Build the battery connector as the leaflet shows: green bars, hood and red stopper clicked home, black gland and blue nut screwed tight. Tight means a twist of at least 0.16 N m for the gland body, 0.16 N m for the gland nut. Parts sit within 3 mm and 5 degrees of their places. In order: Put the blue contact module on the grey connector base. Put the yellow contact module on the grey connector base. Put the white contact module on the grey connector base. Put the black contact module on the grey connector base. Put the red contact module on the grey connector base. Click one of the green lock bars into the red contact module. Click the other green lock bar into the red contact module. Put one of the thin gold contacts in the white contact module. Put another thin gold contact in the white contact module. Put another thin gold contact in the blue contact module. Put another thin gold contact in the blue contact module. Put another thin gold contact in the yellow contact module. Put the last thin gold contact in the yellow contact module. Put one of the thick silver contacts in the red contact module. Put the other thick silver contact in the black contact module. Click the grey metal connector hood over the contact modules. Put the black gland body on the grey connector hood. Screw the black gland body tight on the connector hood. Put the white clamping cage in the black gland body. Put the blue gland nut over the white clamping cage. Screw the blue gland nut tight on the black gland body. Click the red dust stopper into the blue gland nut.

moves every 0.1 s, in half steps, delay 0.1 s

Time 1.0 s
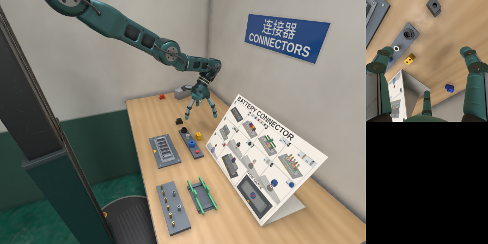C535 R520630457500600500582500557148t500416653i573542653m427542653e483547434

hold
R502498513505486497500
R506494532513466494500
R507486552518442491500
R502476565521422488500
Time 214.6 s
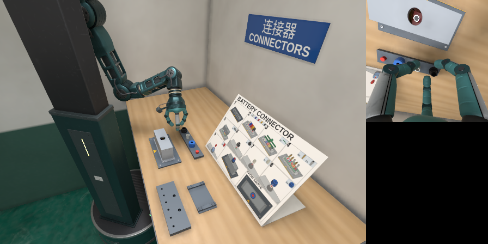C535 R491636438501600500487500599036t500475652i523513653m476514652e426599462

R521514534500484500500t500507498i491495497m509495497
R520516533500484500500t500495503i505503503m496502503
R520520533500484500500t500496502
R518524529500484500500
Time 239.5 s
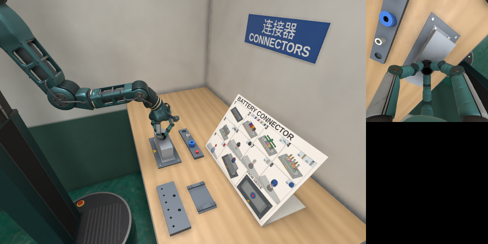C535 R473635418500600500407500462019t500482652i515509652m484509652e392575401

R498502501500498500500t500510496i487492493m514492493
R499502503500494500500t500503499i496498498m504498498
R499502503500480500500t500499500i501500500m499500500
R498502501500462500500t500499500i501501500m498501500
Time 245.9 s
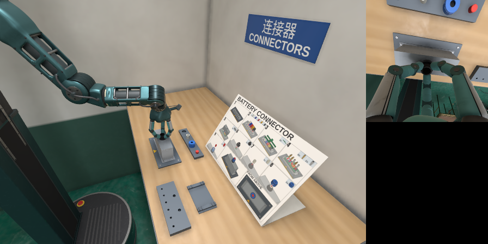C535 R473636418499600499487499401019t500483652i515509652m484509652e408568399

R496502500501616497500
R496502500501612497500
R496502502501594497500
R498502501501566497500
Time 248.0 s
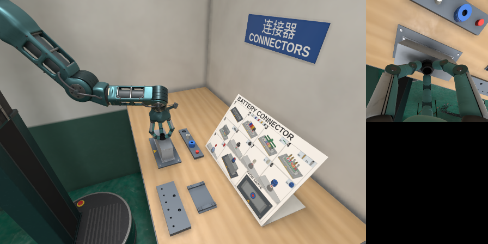C535 R473636418501600499531499405028t500478652i520511652m481511652e414564399

R500498500500384500500
R499498503499386498500
R499498503498384496500t500499500m499500500
R496500502498384496500t500499501
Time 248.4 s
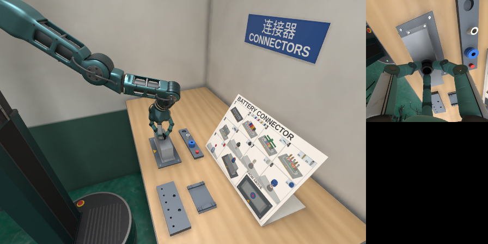C535 R473636418502600500591498459028t500478651i520511652m481511652e428551404

R498500501499384498500i501500501
R500500500498386501500m499501501
R500500500497386504500
R500500500495384504500
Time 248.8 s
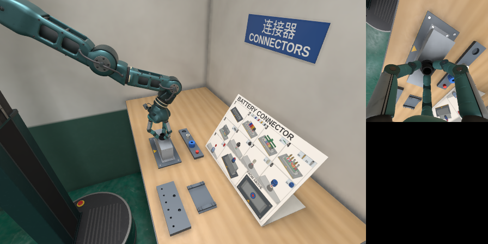C535 R473636418503600501591497540030t500477652i520512652m480511652e430548411

R501500502497384504500
R498500501496386502500
R497500499497390499500
R497500499498426501500
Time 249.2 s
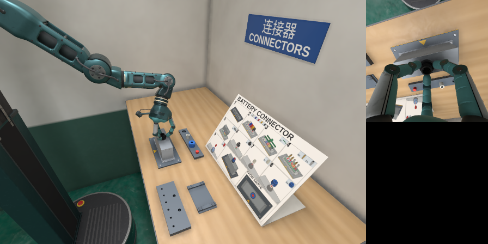C535 R473636418500600500532500595031t500477652i520512653m479512653e419558415

R497500499500470500500
hold
R500502500500500500500
hold
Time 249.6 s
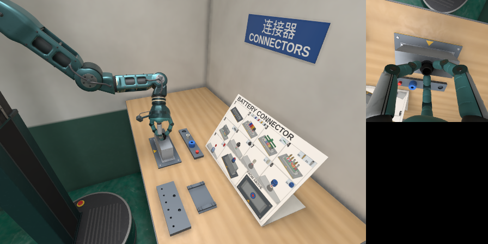C535 R473636418500600500499500600031t500477652i520512653m479512653e412563414

Rt500502500i498499500m503498500
R500498500500502500500t500505500i495497500m505497500
R500498500500506500500
R500500500500520500500t500505500i495497500m501500500
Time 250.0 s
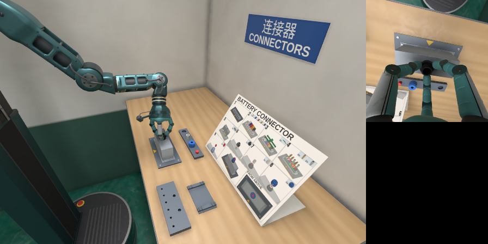C535 R473636418500600499499501600027t500479652i519511653m481511653e413563414

R500502500500536500500t500505500i495497500m500500499
R500502500500568500500t500503499i496498498m506497498
R501504502502598499500t500506497i491495495m511494495
R502504499504616498500t500507496i491495494
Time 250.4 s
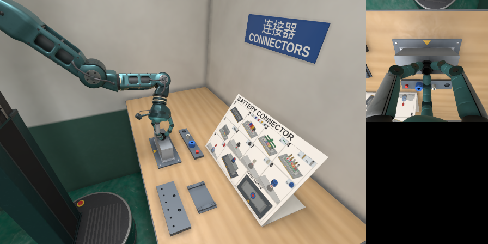C535 R473636418500600500526500596021t500482653i516509653m482510653e418559415

R499502498503620496500t500509496i489494495m512493495
R499502498503622496500t500510496i488493495m512493495
R499502498503622496500t500511496i487492494m513492494
R499502498503620501500t500511495i486491492m514492493
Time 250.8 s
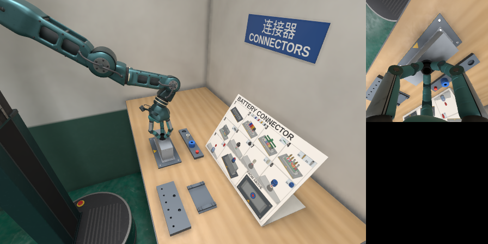C535 R473636418503600500589497545019t500482652i515509653m484509653e429549412

R500504500502620504500t500512495i485490492m515491492
R500504500501620506500t500513494i483490490m517490491
R499504498502618504500i482489490
R499504498503602501500t500514493i482489489m519489489
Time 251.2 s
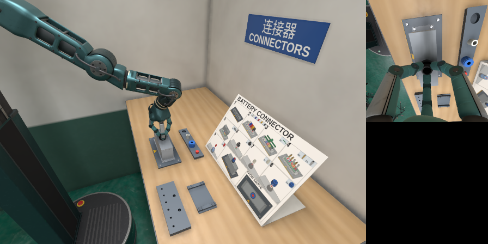C535 R473636418501600499592498461019t500483653i515509653m484509653e429551405

R497504499503584501500t500515493i481488489
R497504499503574501500t500516492i480487488m520488488
R497504499500570500500
R497504499500570500500i480487488
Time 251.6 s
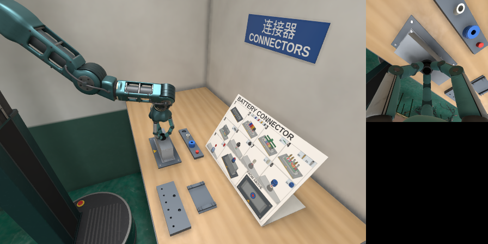C535 R473636418500600500550500413019t500483652i515509653m484509653e419561400

R497504499500572500500i481487488
R496504500502572499500i481487488
R500500500500494500500i481487488
Rt500515492i481487488
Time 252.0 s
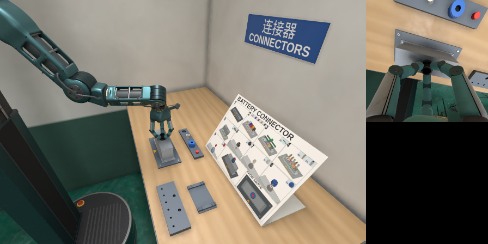C535 R474636418500600499503499400019t500482653i515509653m484509653e409568398

Ri481487488m519489489
Ri481487488
Ri481486488
R501500502502502499500t500518491i479485486m521488487
